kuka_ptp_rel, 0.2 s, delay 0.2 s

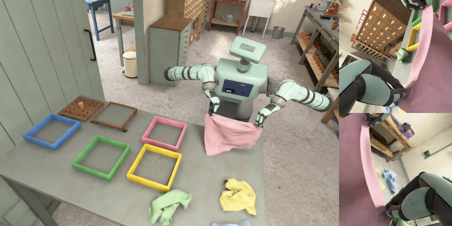R joints 107 65 -51 100 106 -86 45, 615 -113 250, 23 0 -97, 75 64 17, 0, tips 10 34 105, 15 41 105, 4 43 106. L joints 109 65 -54 98 107 -84 43, 618 114 249, 22 1 -98, -74 65 -16, 0, tips 16 -40 104, 17 -48 105, 4 -33 101. Torso joints 110. Base. Camera 1404 -91 858, -74 -22 -63, -32 94 4

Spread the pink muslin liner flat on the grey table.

R: PTP_REL {A1 0.64, A2 -2.40, A3 0.66, A4 -5.33, A5 -2.05, A6 1.09, A7 -4.48}
L: PTP_REL {A1 0.53, A2 -2.42, A3 0.67, A4 -4.97, A5 -2.30, A6 1.21, A7 -3.96}
